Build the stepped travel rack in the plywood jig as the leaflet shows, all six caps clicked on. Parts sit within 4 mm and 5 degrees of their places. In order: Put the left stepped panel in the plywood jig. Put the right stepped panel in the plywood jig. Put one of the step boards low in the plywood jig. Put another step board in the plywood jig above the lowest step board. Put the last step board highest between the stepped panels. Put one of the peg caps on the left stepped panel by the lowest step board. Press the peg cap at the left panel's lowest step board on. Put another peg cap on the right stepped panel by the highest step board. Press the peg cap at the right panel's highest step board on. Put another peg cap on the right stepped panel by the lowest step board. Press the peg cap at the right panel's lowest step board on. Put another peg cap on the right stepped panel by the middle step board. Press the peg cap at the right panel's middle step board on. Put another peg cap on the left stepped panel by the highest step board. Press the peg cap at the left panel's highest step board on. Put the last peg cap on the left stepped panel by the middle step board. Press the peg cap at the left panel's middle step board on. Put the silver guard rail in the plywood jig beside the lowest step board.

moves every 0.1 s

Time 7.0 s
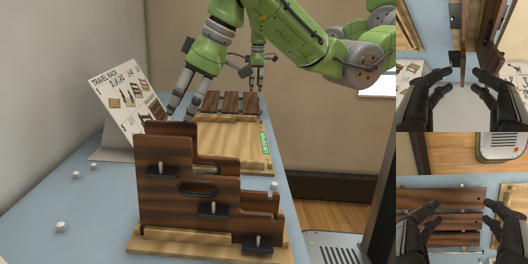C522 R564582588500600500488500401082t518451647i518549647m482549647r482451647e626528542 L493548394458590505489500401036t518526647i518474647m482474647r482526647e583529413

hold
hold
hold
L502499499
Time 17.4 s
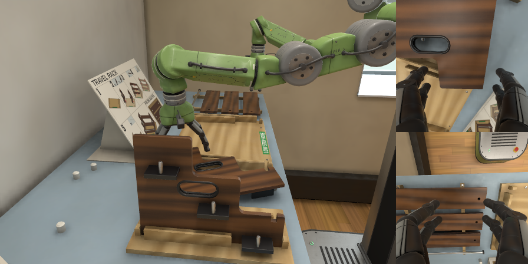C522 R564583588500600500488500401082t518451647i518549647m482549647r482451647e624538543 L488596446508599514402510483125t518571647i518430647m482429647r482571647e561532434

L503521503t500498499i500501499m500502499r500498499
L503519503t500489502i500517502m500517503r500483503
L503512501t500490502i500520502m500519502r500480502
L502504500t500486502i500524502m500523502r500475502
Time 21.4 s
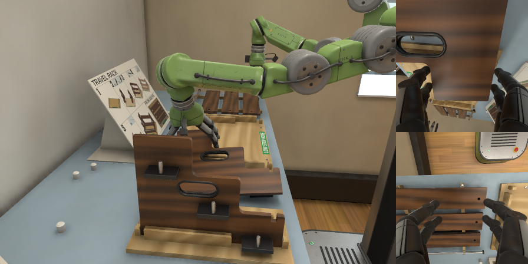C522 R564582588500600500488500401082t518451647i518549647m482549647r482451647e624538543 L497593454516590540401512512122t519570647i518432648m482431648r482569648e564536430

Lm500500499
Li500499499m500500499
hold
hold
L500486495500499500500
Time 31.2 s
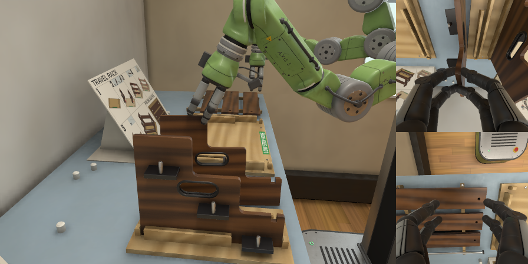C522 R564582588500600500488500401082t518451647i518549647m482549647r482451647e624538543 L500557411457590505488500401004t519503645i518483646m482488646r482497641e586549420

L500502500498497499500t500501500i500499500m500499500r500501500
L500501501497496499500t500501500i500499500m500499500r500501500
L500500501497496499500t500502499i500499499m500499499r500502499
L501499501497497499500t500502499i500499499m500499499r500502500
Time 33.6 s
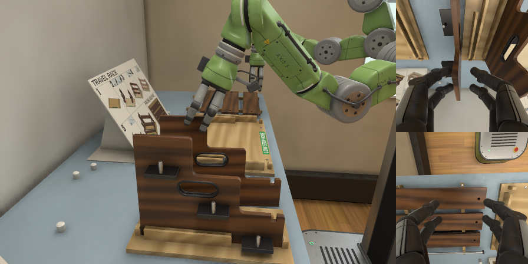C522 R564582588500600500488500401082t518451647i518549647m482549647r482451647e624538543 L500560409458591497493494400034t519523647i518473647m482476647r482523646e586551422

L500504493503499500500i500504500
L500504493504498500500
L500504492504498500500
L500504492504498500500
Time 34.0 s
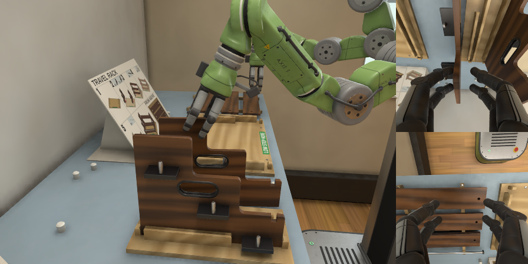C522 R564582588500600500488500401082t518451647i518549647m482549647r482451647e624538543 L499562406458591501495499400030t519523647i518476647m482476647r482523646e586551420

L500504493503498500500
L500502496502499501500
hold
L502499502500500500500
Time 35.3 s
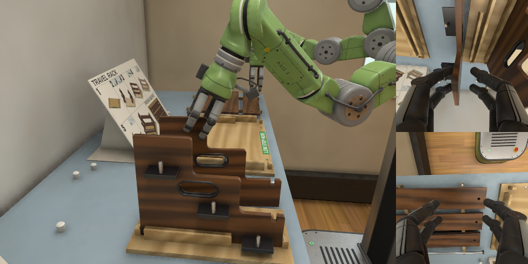C522 R564582588500600500488500401082t518451647i518549647m482549647r482451647e624538543 L499563407458591502497501400029t519522647i518477647m482477647r482523646e586552420

Lt500494500i500505500r500496500
Lt500494500i500505500m500506500r500496500
Lt499494500i500505500m500506500r500496500
Lt499494500i500505500m500506500r500496500
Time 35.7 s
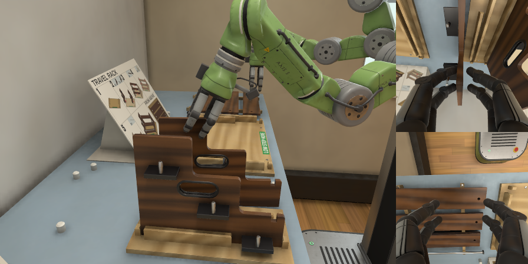C522 R564582588500600500488500401082t518451647i518549647m482549647r482451647e624538543 L499563407458591502497501400015t519514647i518483647m482484647r482518646e586552420

Lt500494500i500505500m500506500r500496500
Lt500494500i500505500m500506500r500496500
Lt500499499i500505500m500501499r500496500
Li500501500r500496500
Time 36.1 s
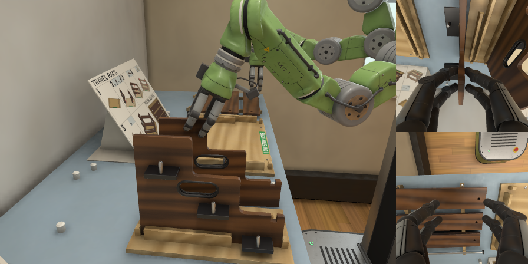C522 R564582588500600500488500401082t518451647i518549647m482549647r482451647e624538543 L499563407458591502497500400007t518510648i518487647m482487648r482514646e586552420

Li500500499r500495500
hold
Lr500495500
Lt500491496i500515494m500513495r500489495
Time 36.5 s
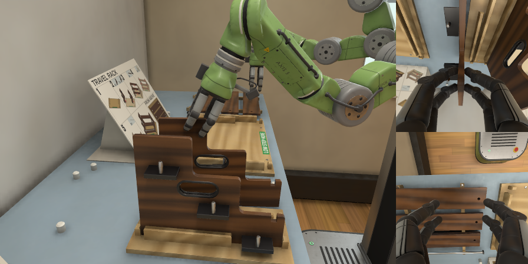C522 R564582588500600500488500401082t518451647i518549647m482549647r482451647e624538543 L499563407458591502497501400009t518511646i518486647m482486647r482510647e586552420

Lt500479490i500532483m500530484r500473484
Lt500470481i500544470m500543470r500460469
Lt500470480i500543469m500542469r500459468
Lm500541470r500460469
Lr500460470
Lt500471481
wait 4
L502497501
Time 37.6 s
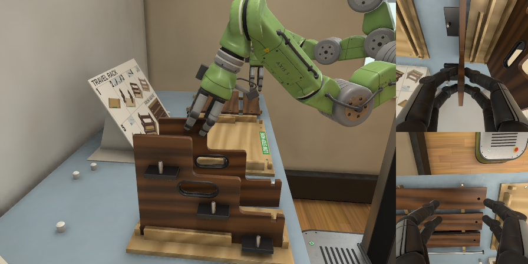C522 R564582588500600500488500401082t518451647i518549647m482549647r482451647e624538543 L499563407458591502497501400003t518508645i518489646m482489646r482508646e586552420

hold
L501498500
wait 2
L502488500
L502475500
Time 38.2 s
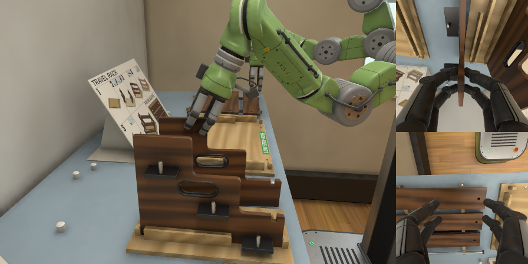C522 R564582588500600500488500401082t518451647i518549647m482549647r482451647e624538543 L499562408458591502497501400003t518508645i518489646m482489646r482508645e586551420

L501465503
L501463508
L502471522500501499500
L502484539500502499500
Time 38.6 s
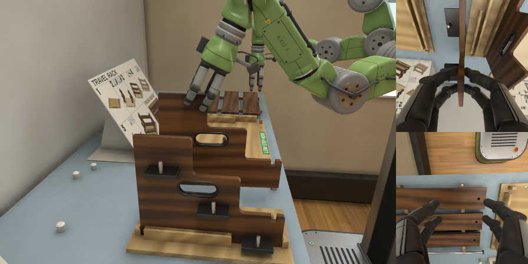C522 R564582588500600500488500401082t518451647i518549647m482549647r482451647e624538543 L499549411458590502496500400003t518508645i518489646m482489645r482508645e582544421

L502493551500503498500
L502495554500503498500
L503495554500503498500
L503496554501503499500
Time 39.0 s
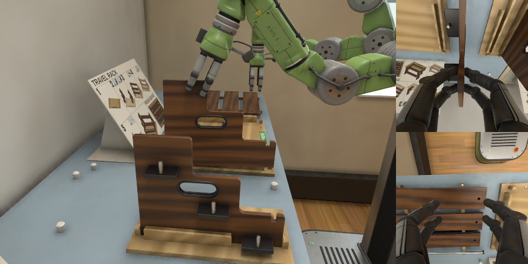C522 R564583588500600500488500401082t518451647i518549647m482549647r482451647e624538543 L500547434460591503492500400003t518508645i518489646m482489645r482508645e581542431

L503496551501503499500
L502496546501503499500
L502502534500503499500
L502511520
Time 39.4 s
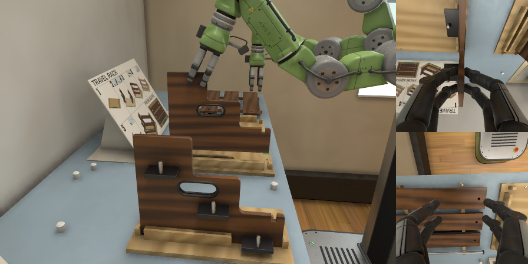C522 R564582588500600500488500401082t518451647i518549647m482549647r482451647e624538543 L500546453461592505488501401003t518508645i518489646m482489645r482509645e581541440

L502512508
L501505502i500543469m500541471r500461471
hold
L502498499
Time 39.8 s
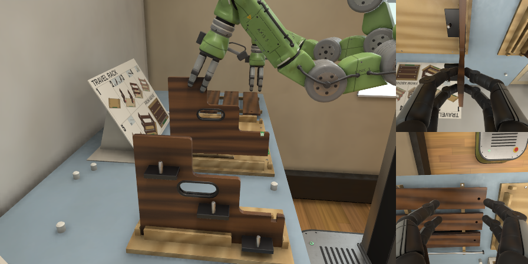C522 R564582588500600500488500401082t518451647i518549647m482549647r482451647e624538543 L500550455461592505488501401003t518508645i518489646m482489645r482509645e581544441

L502498499501500499500
L502501499501500498500
L501504499501501497500
L501507499
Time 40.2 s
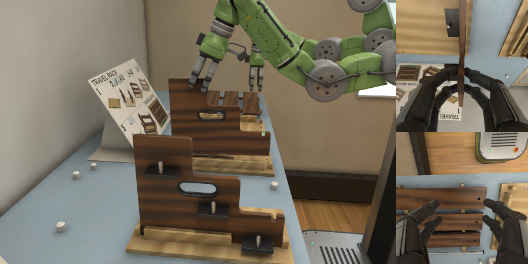C522 R564583588500600500488500401082t518451647i518549647m482549647r482451647e624538543 L500551455463593507487502401003t518508645i518489646m482489645r482508645e581543440

L501508499e502503499
L502508499e503504499
L502507499e503503499
L501505499
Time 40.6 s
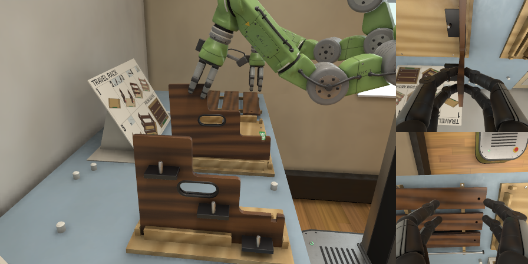C522 R564583588500600500488500401082t518451647i518549647m482549647r482451647e624538543 L500555455463593507487502401003t518508645i518489646m482489645r482508645e582545440

hold
hold
hold
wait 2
L502499499
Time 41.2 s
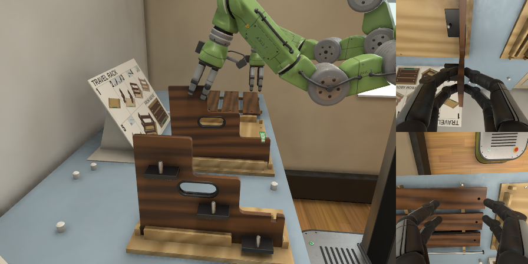C522 R564582588500600500488500401082t518451647i518549647m482549647r482451647e624538543 L500556455463593507487502401003t518508645i518489646m482489645r482508645e582546440

hold
hold
hold
L499498500i500543468r500461472
L497499500
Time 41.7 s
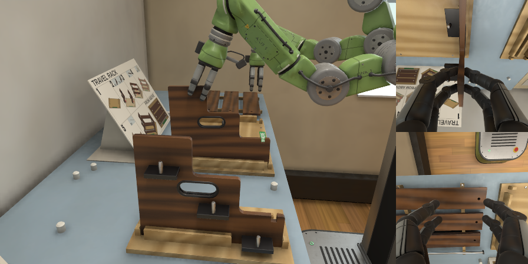C522 R564582588500600500488500401082t518451647i518549647m482549647r482451647e624538543 L499556455463593507487502401003t518508645i518489646m482489645r482508645e582546440

L497500500
L500502500500500500500
L503503499500500501500
L505505499500500502500
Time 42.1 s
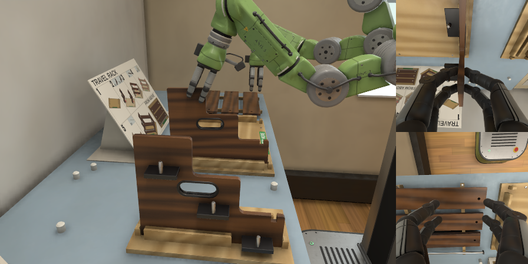C522 R564583588500600500488500401082t518451647i518549647m482549647r482451647e624538543 L499558455463592507487502401003t518508645i518489646m482489645r482509645e582547440

L507506499501500502500
L507506499501500502500
L505503498
hold
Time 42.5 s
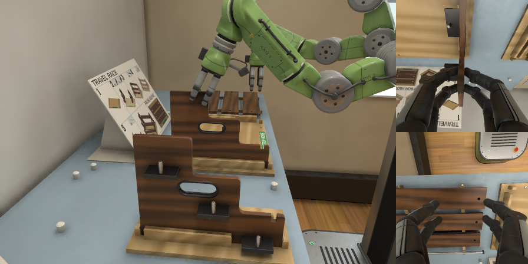C522 R564582588500600500488500401082t518451647i518549647m482549647r482451647e624538543 L501560455460591507487502401003t518508645i518489646m482489645r482509645e586550439

hold
hold
L501500500500500500500t500484492i500525487m500523488r500478489
Lt500499500i500501500m500501500r500499500
Lt500501500i500499500m500499500r500501500
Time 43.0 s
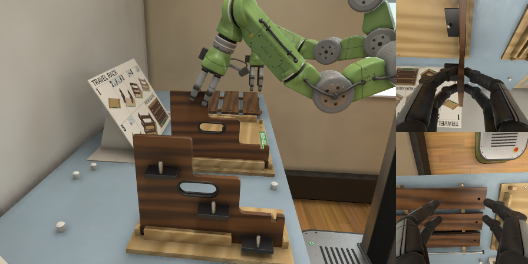C522 R564582588500600500488500401082t518451647i518549647m482549647r482451647e624538543 L501560455460591507487502401006t518509646i518487647m482487646r482510646e586550439

Lt500502500i500499500m500499500r500501500
Lt500502499i500499499m500499499r500501499
Lt500502499i500498499m500498499r500502499
Lt500505500i500496500m500496500r500506500
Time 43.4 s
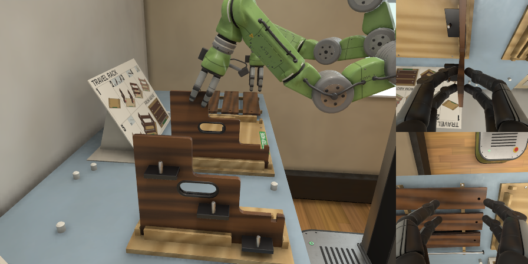C522 R564583588500600500488500401082t518451647i518549647m482549647r482451647e624538543 L501560455460591507487502401011t518512645i518485646m482485645r482512645e586550439

Lt500505501m500495501r500507501
Lm500497501r500505501
Lt500502501m500499501
hold
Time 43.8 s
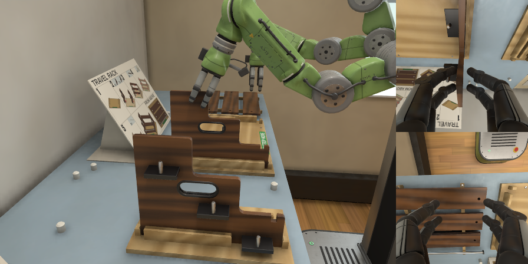C522 R564582588500600500488500401082t518451647i518549647m482549647r482451647e624538543 L501560455460591507487502401018t518517647i518482646m482482647r482517646e586550439

Lt500501500
hold
hold
L501485499t500505500i500495500m500495500r500505500
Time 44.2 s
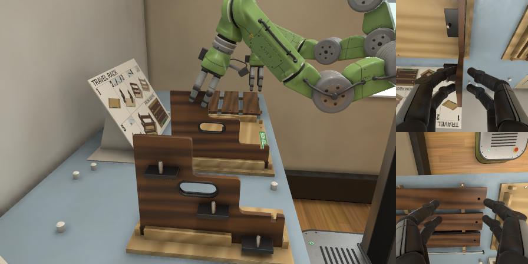C522 R564582588500600500488500401082t518451647i518549647m482549647r482451647e624538543 L501560455460592507487502401019t518517646i518482646m482482647r482517646e586550439

L501472499t500509500i500492500m500492500r500509500
L501467499
L501472500i500495500
L501483500
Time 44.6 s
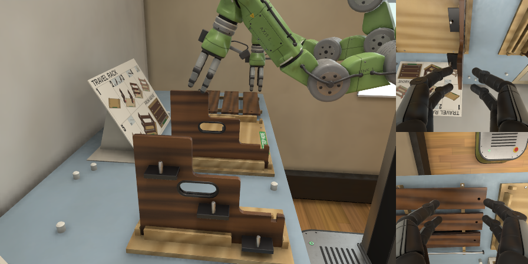C522 R564582588500600500488500401082t518451647i518549647m482549647r482451647e624538543 L501548455460591507487502401035t518526646i518475647m482475647r482526646e582543440

L501493499
hold
L501499499
hold
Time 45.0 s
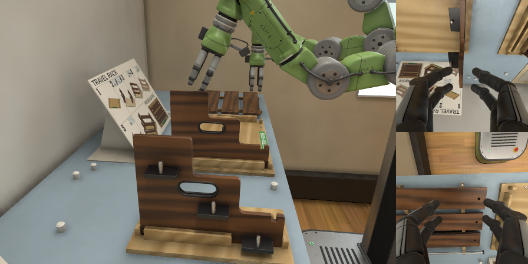C522 R564582588500600500488500401082t518451647i518549647m482549647r482451647e624538543 L501547455460591507487502401036t518526646i518474647m482474647r482526646e582542440

hold
R501497500 L501497500e501497500
R501491499e499492501 L501491499e501490500
R501482499e499484501 L502483499e501482500
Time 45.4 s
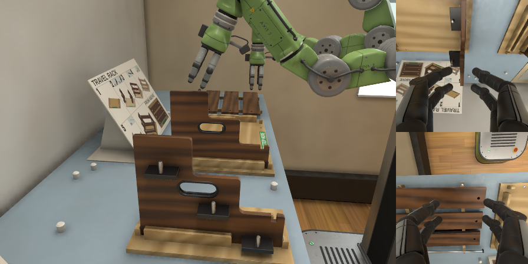C522 R564580588500600500488500401082t518451647i518549647m482549647r482451647e624536543 L501545455460591507487502401036t518526646i518474647m482474647r482526646e582540440

R501475499e499477500 L502476499e501476500
R501471500e499473501 L501471499e499473500
R501471499e499473501 L501471499e498473500
R501474499e499475501 L501473499e499475500
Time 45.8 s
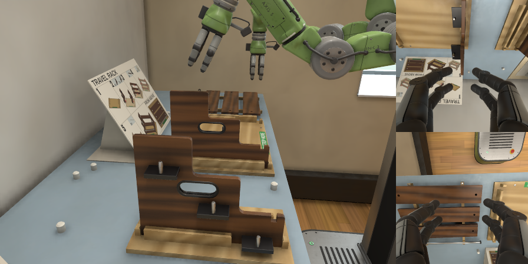C522 R564568588500600500488500401082t518451647i518549647m482549647r482451647e624526543 L501533455460591507487502401036t518526646i518474647m482474647r482526646e582529440

R501479499e499478500 L501479500e501479500
R501487500e499485500 L501487500e501487500
hold
L501499499
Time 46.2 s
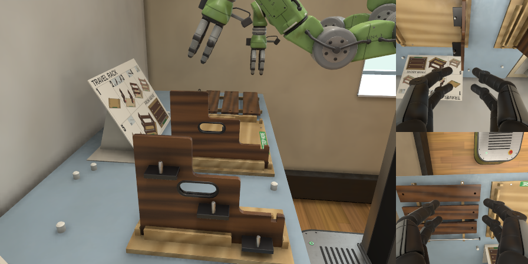C522 R564564588500600500488500401082t518451647i518549647m482549647r482451647e624520543 L501529455460591507487502401036t518526646i518474647m482474647r482526646e583523440

hold
hold
hold
L500500485
L498503471e502500486
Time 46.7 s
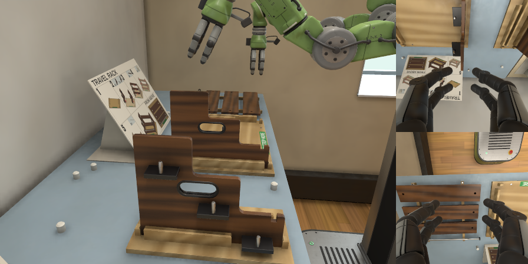C522 R564564588500600500488500401082t518451647i518549647m482549647r482451647e624520543 L501529453460591507487502401036t518526646i518474647m482474647r482526646e582523439

L496505458500500501500e502501481
L495505451e500503478
L494506447e498504477
L494506447499499501500e497501477
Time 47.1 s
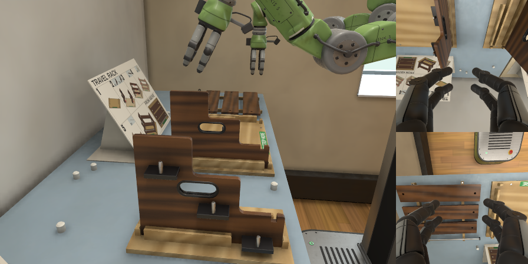C522 R564564588500600500488500401082t518451647i518549647m482549647r482451647e624520543 L498532434459591507487502401036t518526646i518474647m482474647r482526646e583524430

L494506448
L495506448
L495506448
L495506448
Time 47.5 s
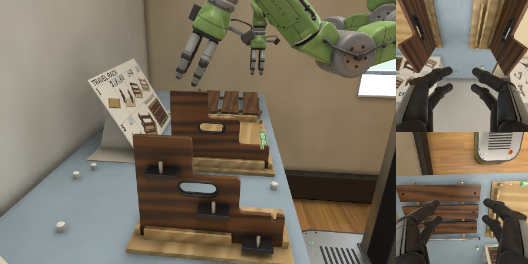C522 R564564588500600500488500401082t518451647i518549647m482549647r482451647e624520543 L496535412459591507487502401036t518526646i518474647m482474647r482526646e582524420

L494505448499499501500
L494506448
L495506448
L495506450499500501500
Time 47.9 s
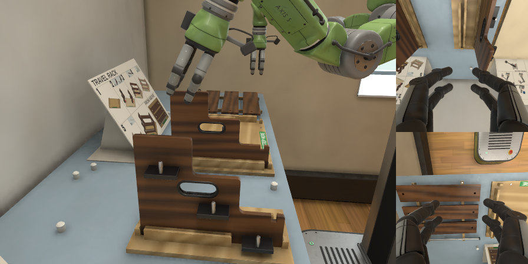C522 R564564588500600500488500401082t518451647i518549647m482549647r482451647e624520543 L493538390459591506488501401036t518526646i518474647m482474647r482526646e580522410

L496510456
L497515465499499501500
L499520480
L500522492
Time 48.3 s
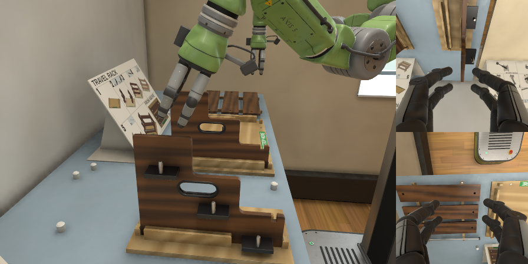C522 R564564588500600500488500401082t518451647i518549647m482549647r482451647e624520543 L491544375458591505488501401036t518526646i518474647m482474647r482526646e579522403

L501515499
L501505501
hold
hold
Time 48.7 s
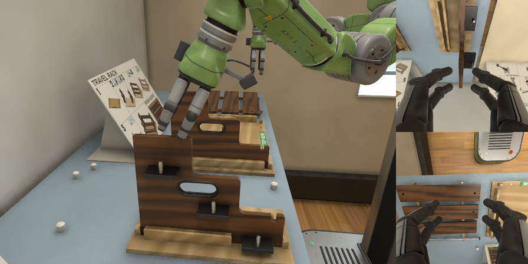C522 R564564588500600500488500401082t518451647i518549647m482549647r482451647e624520543 L491548374458591505489500401036t518526646i518474647m482474647r482526646e580524403

hold
hold
L501499501
hold
L501498501
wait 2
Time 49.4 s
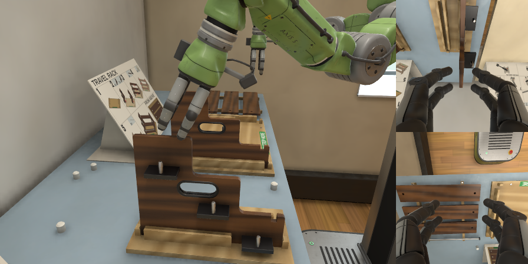C522 R564564588500600500488500401082t518451647i518549647m482549647r482451647e624520543 L491548374458591505489500401036t518526646i518474647m482474647r482526646e580524403

hold
L501507501t500495500i500505500m500506500r500496500
L501515501
L501519501i500505500r500496500
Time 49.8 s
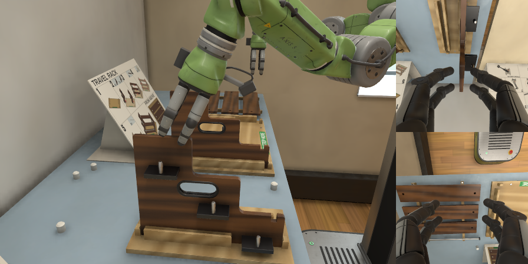C522 R564564588500600500488500401082t518451647i518549647m482549647r482451647e624520543 L491552375458591505489500401028t518522646i518478647m482479647r482523646e580525404

L501519500t500495500i500505500m500504500r500496500
L501518500r500496500
L502516501t500497499i500505499m500506498r500496499
L502508501500501501500t500488496i500518494m500519493r500482494
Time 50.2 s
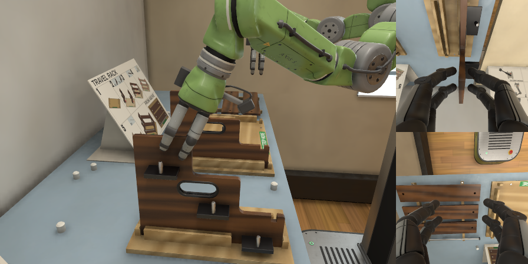C522 R564564588500600500488500401082t518451647i518549647m482549647r482451647e624520543 L491560375458591505488500401015t518516645i518485645m482486645r482517645e582529405

Lt500499500i500502500m500503500r500498500
L501499500t500493498i500510497m500509497r500490497
Lt500506502i500492503m500491503r500506503
Lt500501502i500498502m500496502
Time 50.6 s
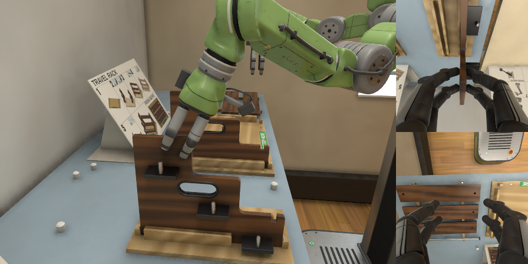C522 R564564588500600500488500401082t518451647i518549647m482549647r482451647e624520543 L491560375458590505488500401012t518515645i518487646m482487645r482515645e583529405

Lt500498500i500505499m500505499r500495499
Lt500482492i500525487m500526487r500475488
Lt500471483i500540473m500541473r500459474
Lt500471482i500540471m500539472r500460472
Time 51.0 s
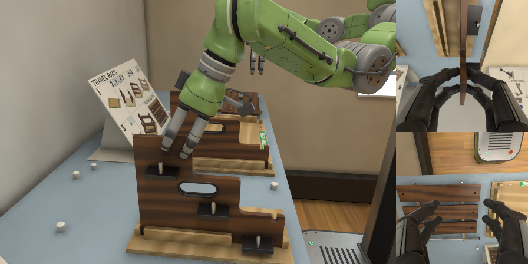C522 R564564588500600500488500401082t518451647i518549647m482549647r482451647e624520543 L491560375458590505488500401004t518511645i518491644m482492644r482511644e583529405

Lt500472483i500538473m500538473r500461473
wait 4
L502497501
hold
hold
L501497500
hold
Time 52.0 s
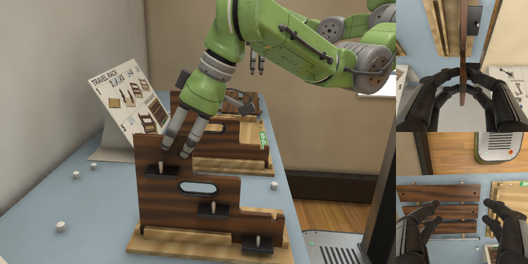C522 R564564588500600500488500401082t518451647i518549647m482549647r482451647e624520543 L491560375458590505488500401004t518511645i518491644m482492644r482511644e583529405

L501495501
L502484501
L502470502
L502461507
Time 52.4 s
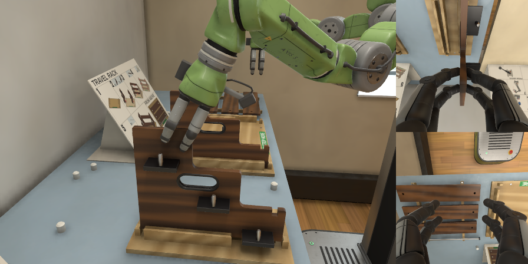C522 R564564588500600500488500401082t518451647i518549647m482549647r482451647e624520543 L491554375457590505488500401004t518511645i518491644m482492644r482511644e582527404

L503459515
L505460527
L506462537
L506464542
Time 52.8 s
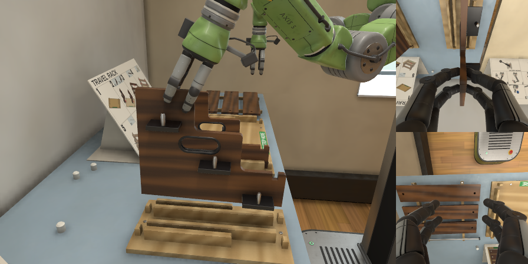C522 R564564588500600500488500401082t518451647i518549647m482549647r482451647e624520543 L492538385457590505488500401004t518511645i518491644m482492644r482511644e580523408

L506463543
L507463543
L507463543
L506464542
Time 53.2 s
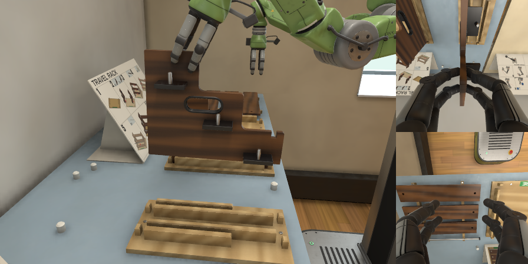C522 R564564588500600500488500401082t518451647i518549647m482549647r482451647e624520543 L494524402457590505488500401003t518511645i518491644m482492644r482511644e578517415

L506463542
L507463542
L507464543
L507466544
